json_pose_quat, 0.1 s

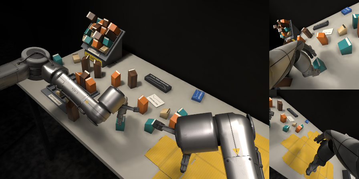R 523 -380 264, 0 0 -100, 100 0 0, 104, tips 9 -10 133, 25 112 135, 6 113 135, -11 113 131. L 636 -30 76, 0 0 -100, -86 -50 0, 50, tips 13 -18 134, 26 -84 136, 7 -84 136, -11 -43 71. Base. Camera 97 -459 830, 63 43 -65, 60 -80 5
{"right": {"position": [0.523, -0.380, 0.264], "rotation": [0.001, -0.707, -0.707, 0.000], "gripper": 0.104, "thumb": [0.009, -0.010, 0.133], "index": [0.025, 0.112, 0.135], "middle": [0.006, 0.113, 0.135], "ring": [-0.011, 0.113, 0.131]}, "left": {"position": [0.636, -0.030, 0.076], "rotation": [0.001, -0.867, 0.498, -0.001], "gripper": 0.050, "thumb": [0.013, -0.018, 0.134], "index": [0.026, -0.084, 0.136], "middle": [0.007, -0.084, 0.136], "ring": [-0.011, -0.043, 0.071]}, "base": [0.000, 0.000, 0.000]}

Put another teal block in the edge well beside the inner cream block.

{"right": {"position": [0.523, -0.380, 0.263], "middle": [0.007, 0.113, 0.135]}, "left": {"position": [0.637, -0.029, 0.054], "rotation": [-0.001, -0.865, 0.502, -0.003], "gripper": 0.040, "thumb": [0.014, -0.022, 0.134], "index": [0.026, -0.078, 0.136], "middle": [0.007, -0.078, 0.136]}}
